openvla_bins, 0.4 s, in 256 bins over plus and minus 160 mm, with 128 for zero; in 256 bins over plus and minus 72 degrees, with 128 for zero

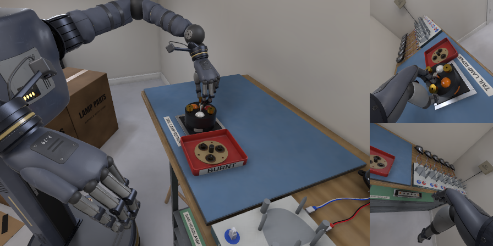R -135 117 327, -1 81 59, 98 11 -14, 96, tips 15 -12 123, 21 106 124, 4 106 125, -13 107 122, -28 104 102. L 64 -92 790, -1 81 59, -43 -54 72, 27, tips 15 -26 125, 24 -68 125, 6 -68 125, -10 -40 65, -21 -39 59. Base. Camera 497, 1 -81 -59

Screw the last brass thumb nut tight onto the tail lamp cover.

128 128 128 128 128 128 255 128 128 128 128 128 128 128 128 128 128 128 128 128 128 128 127 128 127 129 86 97 72 128 128 128 128 128 128 128 128 128 128 128 128 128 128 128 128 128 128
